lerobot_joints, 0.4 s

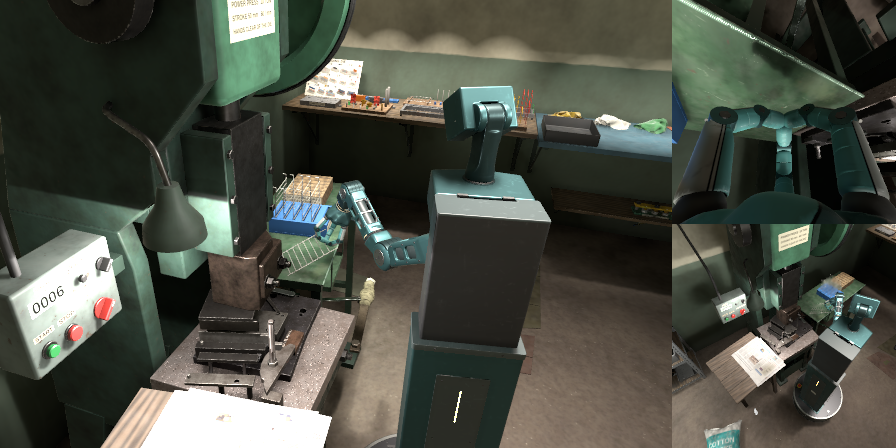R joints -36 48 75 -2 -89 -131, 520 398 870, -20 41 -89, -97 3 23, 0, tips 0 -7 137, 7 4 137, -8 5 137. Torso joints 545. Base. Camera -967 208 1754, 88 9 -47, 11 -99 3
{"j1.pos": -36.2, "j2.pos": 48.2, "j3.pos": 74.8, "j4.pos": -2.4, "j5.pos": -89.2, "j6.pos": -131.3, "grip.pos": 0, "thumb_x.pos": 0.0, "thumb_y.pos": -7.5, "thumb_z.pos": 136.8, "index_x.pos": 6.6, "index_y.pos": 3.8, "index_z.pos": 137.3, "middle_x.pos": -8.3, "middle_y.pos": 4.8, "middle_z.pos": 136.9, "t1.pos": 545.2, "forward.pos": 0.0, "left.pos": 0.0, "turn_left.pos": 0.0}

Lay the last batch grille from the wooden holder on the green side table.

{"j1.pos": -42.3, "j2.pos": 47.7, "j3.pos": 66.0, "j4.pos": -21.2, "j5.pos": -83.7, "j6.pos": -133.5, "grip.pos": 0, "thumb_x.pos": 0.0, "thumb_y.pos": -3.0, "thumb_z.pos": 133.3, "index_x.pos": 0.5, "index_y.pos": 0.8, "index_z.pos": 132.3, "middle_x.pos": 0.2, "middle_y.pos": -0.2, "middle_z.pos": 131.4, "t1.pos": 545.3, "forward.pos": 0.0, "left.pos": 0.0, "turn_left.pos": 0.0}
